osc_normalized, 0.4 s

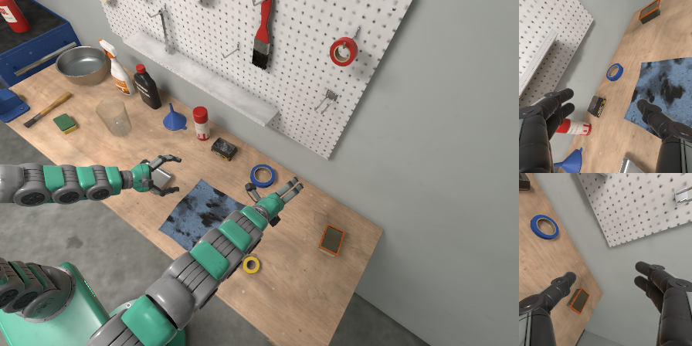R 776 -185 381, 88 11 -47, 48 -30 83, 84, tips 0 -51 146, 12 50 147, -12 50 147. L 608 153 248, 86 -28 -43, -52 -47 -72, 89, tips 0 54 145, 12 -53 147, -12 -53 147. Camera 415 -352 1105, 41 31 -85, 70 -71 8

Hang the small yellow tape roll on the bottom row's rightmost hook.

[-0.281, -0.109, -0.495, 0.079, 0.448, -0.062, -0.33, 0.000, 0.000, 0.000, 0.000, 0.000, 0.000, 0.000, 0.000, 0.000, 0.000, 0.000, 0.000, 0.000, 0.000, 0.000, -0.42, 0.000, 0.000, 0.000, 0.000, 0.000, 0.000, 0.000, 0.000, 0.000]
